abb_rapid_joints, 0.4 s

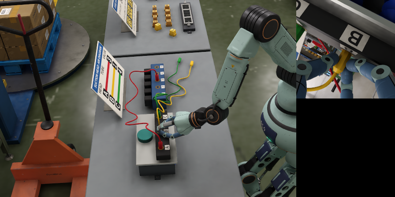R joints -20 24 124 -115 46 57, 542 33 122, 74 -41 -53, 44 89 -7, 10, tips 0 -20 149, 5 7 146, -8 7 146. Torso joints 271. Base. Camera 751 1120 1266, -11 -74 -66, -97 21 -7
MoveAbsJ [-19.6,24.0,123.8,-114.7,46.4,57.2], vmax, fine, tool0;
g_MoveTo 9.6;
Set_thumb [0.0,-20.0,149.1];
Set_index [4.7,6.9,146.5];
Set_middle [-7.7,6.6,146.2];
Set_torso [271.0];
Set_base [0.0,0.0,0.0];

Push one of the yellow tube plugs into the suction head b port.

MoveAbsJ [-19.3,23.7,123.7,-114.6,45.7,56.9], vmax, fine, tool0;
g_MoveTo 0.0;
Set_thumb [0.0,4.0,137.4];
Set_index [-0.3,-0.5,142.7];
Set_middle [0.1,-8.1,138.4];
